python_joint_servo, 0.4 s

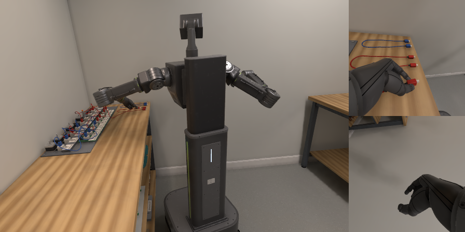R joints -49 38 61 133 68 -48 -58, 345 -496 138, 51 -52 -68, 78 61 12, 17, tips 13 19 104, 13 60 105, 5 36 62, -8 34 55, -18 33 50. L joints 39 70 -50 95 110 -52 19, 483 276 51, -31 -67 -67, -94 14 30, 2, tips 13 -28 105, 14 -49 106, 5 -37 56, -8 -35 50, -18 -34 46. Torso joints 687. Base. Camera -1012 463 526, 89 -29 -36, -33 -94 -6
right.servo_j([-0.849, 0.655, 1.063, 2.322, 1.186, -0.844, -1.011])
right.gripper.move(0.017)
right.move_thumb(0.013, 0.019, 0.104)
right.move_index(0.013, 0.060, 0.105)
right.move_middle(0.005, 0.036, 0.062)
right.move_ring(-0.008, 0.034, 0.055)
right.move_little(-0.018, 0.033, 0.050)
left.servo_j([0.677, 1.215, -0.877, 1.652, 1.918, -0.916, 0.330])
left.gripper.move(0.002)
left.move_thumb(0.013, -0.028, 0.105)
left.move_index(0.014, -0.049, 0.106)
left.move_middle(0.005, -0.037, 0.056)
left.move_ring(-0.008, -0.035, 0.050)
left.move_little(-0.018, -0.034, 0.046)
torso.move(0.687)
base.move(0.000, 0.000, 0.000)

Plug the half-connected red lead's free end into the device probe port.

right.gripper.move(0.016)
right.move_little(-0.017, 0.033, 0.049)
left.servo_j([0.757, 1.224, -0.942, 1.659, 1.876, -1.169, 0.656])
left.gripper.move(0.000)
left.move_thumb(0.014, -0.033, 0.103)
left.move_index(0.014, -0.045, 0.104)
